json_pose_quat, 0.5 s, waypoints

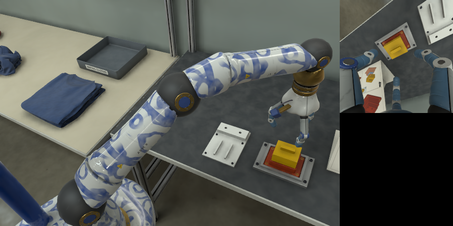R 632 -196 179, 1 -1 -100, 66 75 0, 90, tips 0 -53 146, 45 26 146, -46 27 146. Base. Camera 51 -419 810, 41 59 -69, 75 -65 -10
{"arm": {"position": [0.632, -0.196, 0.179], "rotation": [0.006, 0.351, 0.936, -0.002], "gripper": 0.090, "thumb": [0.000, -0.053, 0.146], "index": [0.045, 0.026, 0.146], "middle": [-0.046, 0.027, 0.146]}, "base": [0.000, 0.000, 0.000]}

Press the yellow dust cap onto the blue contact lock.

{"done": true}
